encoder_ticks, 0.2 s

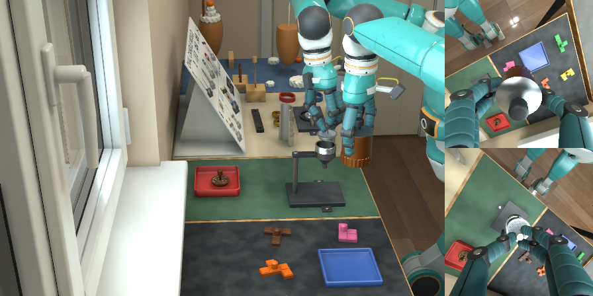R joints 133 47 -79 104 118 -87 -43, 402 9 194, -14 5 -99, -63 77 13, 3, tips 0 -12 146, 12 11 147, -12 5 145. L joints 150 89 -93 126 -58 93 127, 380 218 253, 0 0 -100, 49 87 0, 48, tips 0 33 145, 12 -34 146, -12 -31 146. Torso joints 359. Base. Camera 651 1365 836, -1 -89 -46, -100 2 -2
3564,2578,1152,3234,3385,1060,1557,3,0,-12,146,12,11,147,-12,5,145,3757,3056,995,3477,1388,3101,3499,48,0,33,145,12,-34,146,-12,-31,146,359,0,0,2048

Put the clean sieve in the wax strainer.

3547,2577,1145,3245,3367,1074,1561,0,0,-7,144,12,5,145,-12,4,145,3758,3056,995,3477,1389,3102,3499,34,0,6,137,12,-10,140,-12,-11,141,359,0,0,2048
